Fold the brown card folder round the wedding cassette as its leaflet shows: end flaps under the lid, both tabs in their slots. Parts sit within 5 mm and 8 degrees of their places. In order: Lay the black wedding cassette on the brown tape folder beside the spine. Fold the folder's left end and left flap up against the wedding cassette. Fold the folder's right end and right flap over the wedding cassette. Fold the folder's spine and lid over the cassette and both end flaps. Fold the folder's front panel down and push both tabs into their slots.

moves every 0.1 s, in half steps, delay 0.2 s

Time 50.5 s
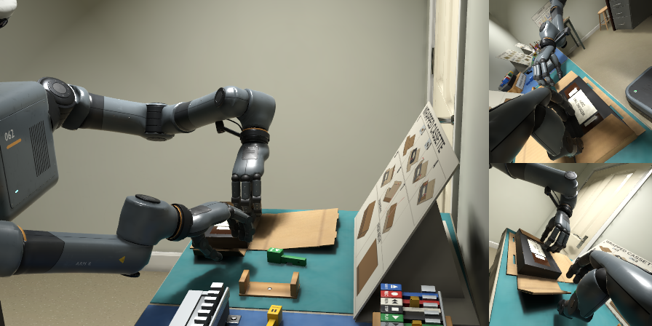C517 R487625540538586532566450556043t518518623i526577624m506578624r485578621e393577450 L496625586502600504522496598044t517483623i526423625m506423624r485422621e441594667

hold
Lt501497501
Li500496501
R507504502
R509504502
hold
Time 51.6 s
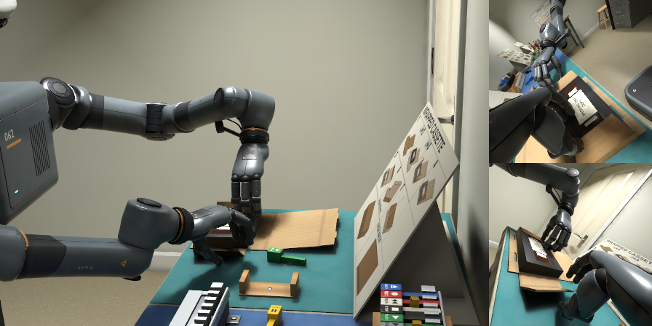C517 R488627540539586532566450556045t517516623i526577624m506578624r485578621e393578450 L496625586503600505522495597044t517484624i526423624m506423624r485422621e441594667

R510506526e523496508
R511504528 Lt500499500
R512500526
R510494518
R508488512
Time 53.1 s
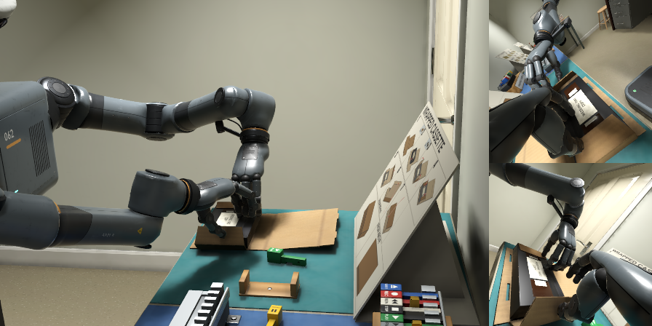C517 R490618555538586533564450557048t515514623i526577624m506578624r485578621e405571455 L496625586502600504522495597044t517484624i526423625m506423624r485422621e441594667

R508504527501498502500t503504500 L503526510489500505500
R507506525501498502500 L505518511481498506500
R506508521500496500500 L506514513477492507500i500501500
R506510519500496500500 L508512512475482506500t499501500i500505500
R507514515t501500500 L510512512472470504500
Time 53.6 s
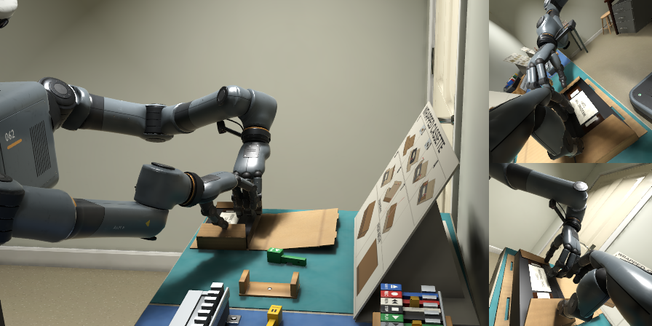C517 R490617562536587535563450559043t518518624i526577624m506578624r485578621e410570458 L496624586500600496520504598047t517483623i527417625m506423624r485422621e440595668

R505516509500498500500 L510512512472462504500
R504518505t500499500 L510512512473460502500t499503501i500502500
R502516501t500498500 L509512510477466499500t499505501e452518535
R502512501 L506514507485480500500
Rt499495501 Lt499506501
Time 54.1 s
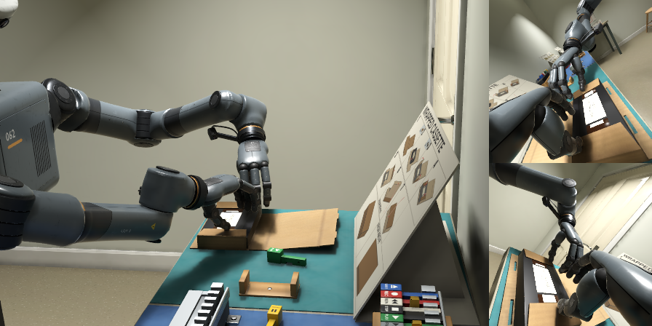C517 R491620565536587535561450561042t518520623i526577624m506578624r485578621e413573459 L498623588503597475491525596042t517481623i526422625m506423624r485422621e430600676

Rt500494501 Lt500507501
Rt499493501 Lt500507501
R502508501499498498500t499489501i500503500m500503500r500503500 L503516503496494499500t500508501
R500504506494496493500t499481500i501509500m500509500r499508500 L507516508487480498500
R495500512490492486500t500473499i501514500m500514500r499514500 L508516512480466496500t499508500
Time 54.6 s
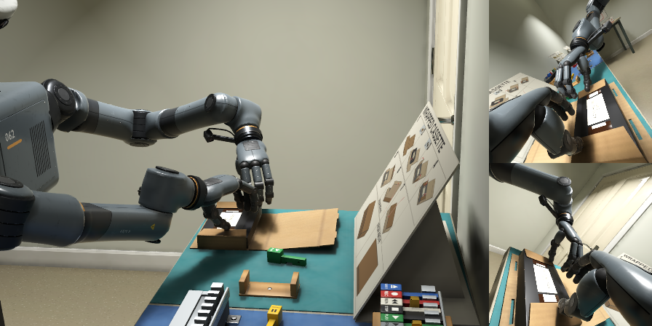C517 R491620565536587535561450561041t517520623i526578624m506578624r485578621e413573459 L499622588505596472485529595043t517482624i526422625m506423624r485422621e427600679

R491502513487490483500t500465496i502516500m500517500r499516500 L508516514477460494500t499508500
R488504510487490485500t502465495i502517500m500518500r499516500 L506516513479460492500t498509500
R488510508487490485500t503460489i502517498m500518499r499515499 L505516511481466493500t497510500
R488514508489490484500t505459484i502517495m500518496r498517496 L505516509486474494500t497511501
R486518510490492486500t507459478i502515492m500518492r498518493 L506516505493486496500t497512501
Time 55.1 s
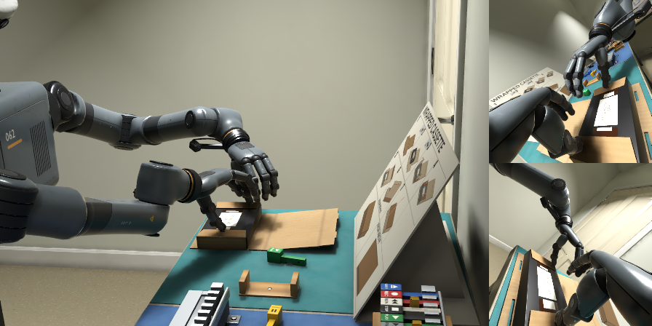C517 R489617568544585529549450571083t514500624i528600625m506599625r483598621e414571460 L500621591521589460459545579042t518481623i526422625m506423624r485422621e416604685

R488518508490492486500t509464474i502516490r498518490e506506505
R489508512491490484500t508480481i501511492m500511493 Lt497513500
R487504512489490484500m500506496 Lt497512500
R486504515489490484500t502489489 Lt497512500
R486504515489492484500t501490491 Lt497512500
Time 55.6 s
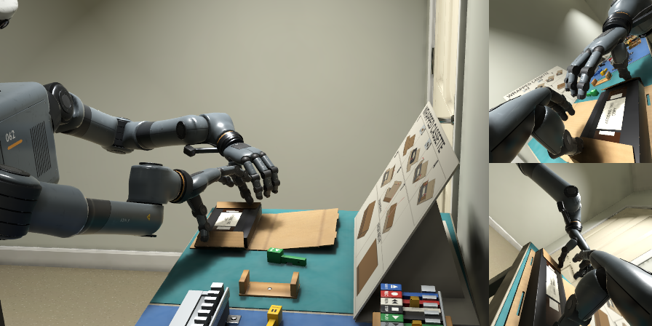C517 R485619570554581524535453581096t520462606i531621614m506621616r480622611e415570461 L501621591527587458454550573043t517483624i526422625m506423624r485422621e411606686

R486506515489492484500t500491492
R488506514489490484500t500492493
R487506512489490484500t499493495 Lt498512500
R487506512489492484500t499494496
R489506514489492484500t499495497
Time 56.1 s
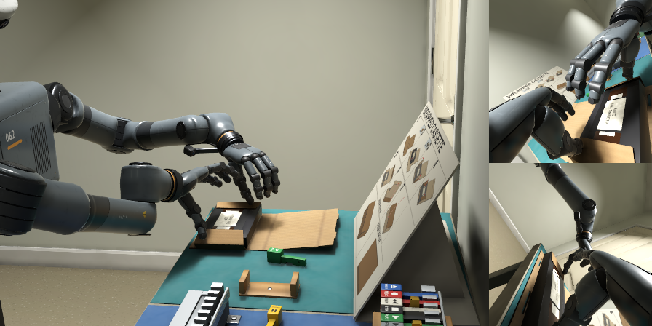C517 R482619573564575520521459589096t519462606i531622613m506624614r480623610e417569462 L501621591527587458454550573044t516483623i526422625m506423624r485422621e411606686

R495508512490492486500t500496497
R502510512489496493500t500496497
R508508512487502500500t500497497 Lt499513500
R512508511489504503500t500498499
R512510511489504503500t500498499
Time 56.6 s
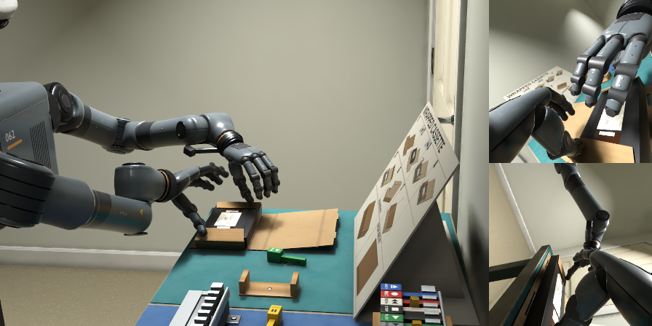C517 R480620576570569516511467594096t517464607i531622613m506624614r480623610e419567464 L501621591527587458454550573044t516483623i526422625m506423624r485422621e411606686

R511512509489504503500t500499500
R509512510489504503500
R510510512489504503500t499499500 Lt499513500
R512510511489504503500t499500500e522466537
R511512509487504504500e521468534
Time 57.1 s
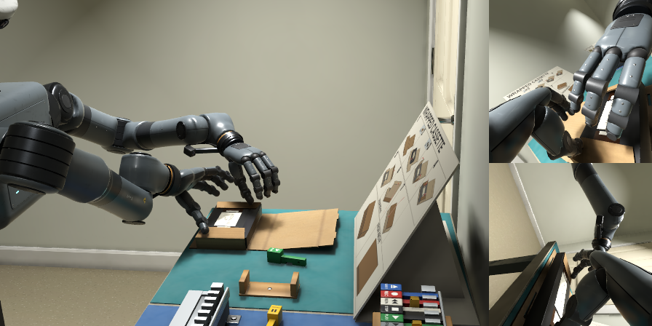C517 R481622578569573505516478596096t517464608i531622613m506624614r480623610e426558472 L501621591527587458454550573044t516483623i526422625m506423624r485422621e411606686

R509512510488504502500t500501501e518474532
R507512510488502502500e516478531 Lt500513501
R506512507488500502500t501502502e512482526
R506514505t501503502e508494514
R503516503498498501500t501503502e506506507
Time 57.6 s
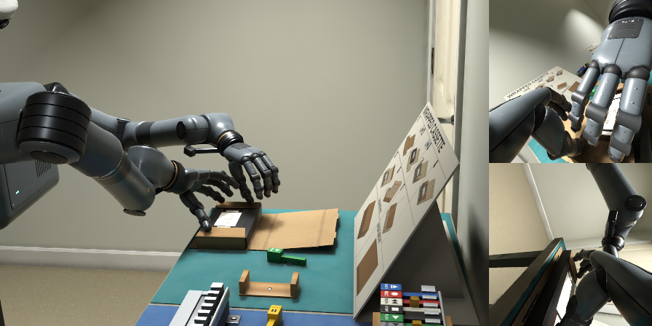C517 R483625580567574493520491598096t516464608i531622613m506624614r480624610e431550481 L501621591527587458454550573044t517483623i526422625m506423624r485422621e411607686

Lt499513500
R502512501499500502500t501504503
Ri500499501
hold
R502512501 Lt500513500
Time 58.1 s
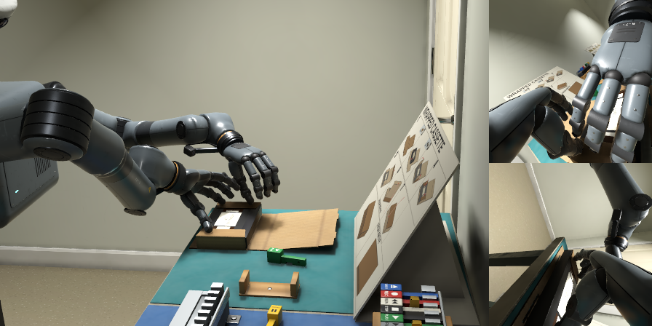C517 R483625581567574492520492598096t516466609i531623612m506624614r480624610e432550483 L501620591527587458454550573045t516484624i526422625m506423624r485422621e411606686

hold
R503514503 L503518503
R504516505 L507510502
R504520505t502503502 L513498502501498502500t501513500
Ri500498501 L525484501504494505500t501511500
L539472497507486510500t501506500
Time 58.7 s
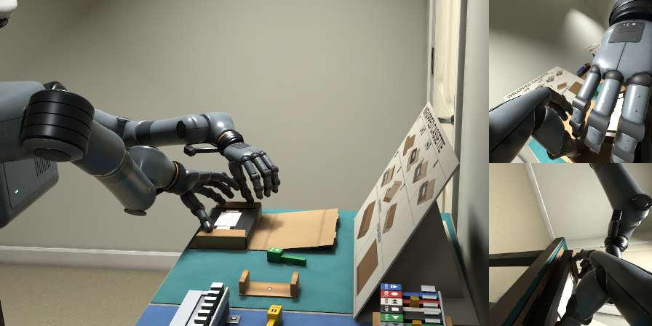C517 R483625581567574493520492598096t516466609i531623612m506624614r480624610e432550483 L501620591527587458454550574047t516486624i526422625m506423624r485422621e411606685

Rt503505504 L557468489515476516500t500495500
Rt502505503i500494503m500499500 L571472487523468520500t500490500
Rt501508506i499493504m500497501 L579474487526464524500t500490500
Rt501512507i499490505m500496501 L576478483525462526500t500493500
Rt501514509i499488506m500496501 L570486475522462525500
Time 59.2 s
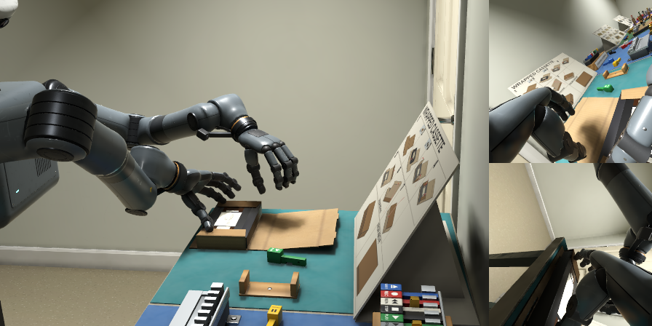C517 R484626582567574492521492598096t515465608i531626611m506624614r480624610e433550484 L511615590523592469441538571054t517493624i526422625m506423624r485422621e425603679

Ri499489506 L560496463518460526500
Rt503509506i499491505 L550506451514458525500
Rt503506504m500501500 L543512441511456524500
Rt503504503i500493504 L540516438509456524500
L538522440509458524500
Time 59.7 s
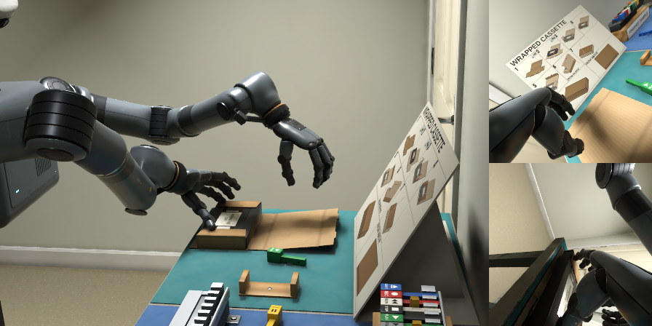C517 R483626582567574492520492598096t513472612i531624612m506619615r480624610e433550484 L529611582504600495411505546045t517485624i526422625m506423624r485422621e447594657

Rt503502502i500494503m500501500 L536534447508466520500
Rm500501500 L532546459505476517500
Rt504501501i500495503 L525560480498492513500
L518564497492504509500
Rm500501499 L508556506492508507500
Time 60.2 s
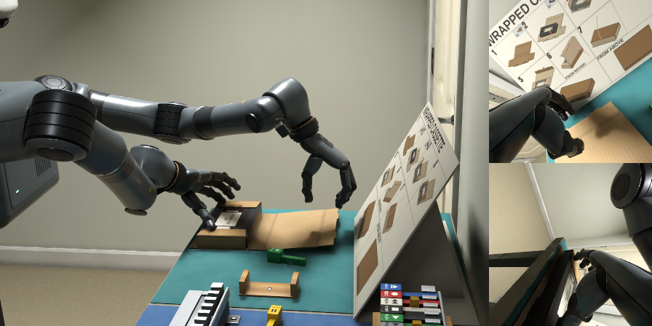C517 R483626582567574492520492598096t513472612i531624611m506620615r480624610e433550484 L537617567484599501402484514045t517485624i526422625m506423624r485422621e456587630

L502542506494510508500
L499528504496508507500
L495520504497506505500
Rt503502502 L492510502499502504500
L492502502501500504500
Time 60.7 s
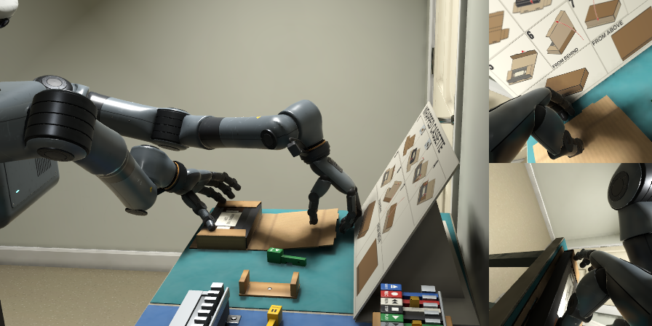C517 R484626582567574492520492598096t513471611i531625611m506621614r480624610e433550484 L539629567476597497405477520045t517485624i526422625m506423624r485422621e455590628

L492496502502500506500
L492488502
L494478502501498504500
L490470501502496501500
L487460500506494500500
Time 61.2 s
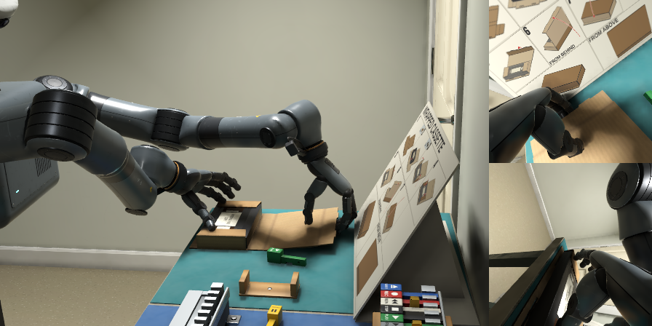C517 R484626582567574492520492598096t513471611i531625611m506622614r480624610e433550484 L536629568472596498406474521045t517485624i526422625m506423624r485422621e455590629

L481454499508492500500
L477452501507490502500
L475452501506492505500i500501499r500501500e506480507
L476456503506494505500e507478508
L474460504505496503500
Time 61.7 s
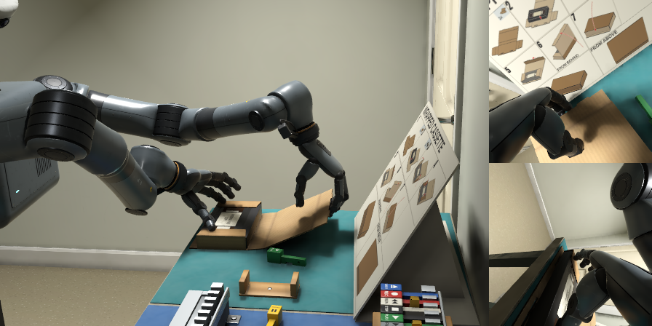C517 R484626582567574492520492598096t513471611i531625611m506622614r480624610e433550484 L531618568472596501405472514046t517485624i526422625m506423624r485421621e456587630

L472466504r500502500
L468468505501498498500i500500501
L462468507500500492500r500503499
L459466508498500488500
L461470508499500490500r500504499
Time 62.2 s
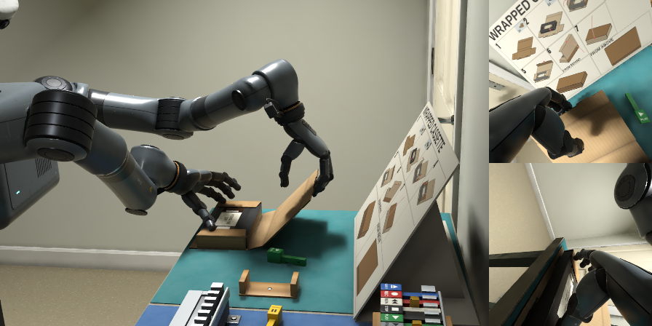C517 R484626582567574492520492598096t513471611i531625611m506622614r480624610e433550484 L524607569471596503405471509045t517484624i526423624m506422624r484420621e456585634

L468476505500500494500
L484488503
L498498501500500500500
Lr500503500
hold
